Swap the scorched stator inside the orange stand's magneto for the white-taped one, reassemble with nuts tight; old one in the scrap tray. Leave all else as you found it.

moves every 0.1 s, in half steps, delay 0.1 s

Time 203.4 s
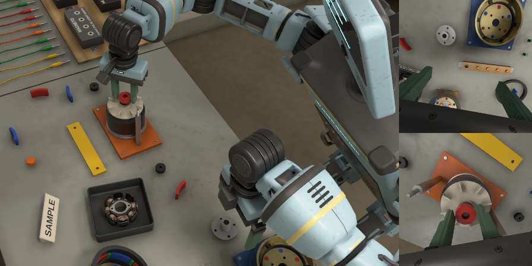C550 R468726467500600500404500528049e516679526 L534706366500600500540500408110e588665313

R500500500500492500500
R500500500500452500500e503492501
R500500500500408500500
R500500500500386500500
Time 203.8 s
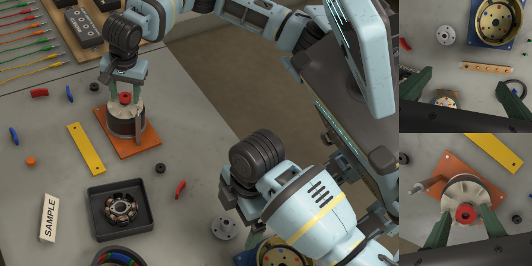C550 R468726467500600500400500493049e516678526 L534706366500600500540500408110e588666313

R500500500500384500500
R500500500502384499500e499502498
R500500500502384499500
R500500500500384500500e499500498
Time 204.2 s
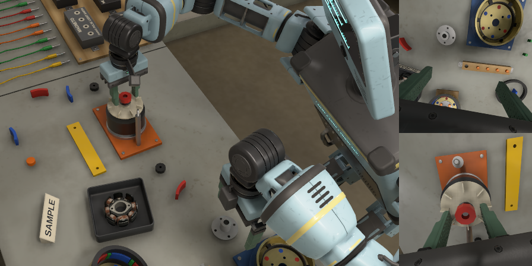C550 R468726467500600500442500419049e516680526 L534705366500600500540500408110e588665313

R500502500500384500500
R500500500500384500500
R500500500502384499500e500500500
R500500500502384499500
